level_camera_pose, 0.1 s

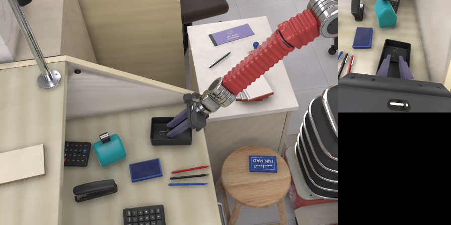R -97 1327 896, -67 74 -1, -1 0 100, 31. Camera 2122, -6 80 59, 100 8 0
R476832474433574499499500600031

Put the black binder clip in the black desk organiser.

R476835474433574499499500600042
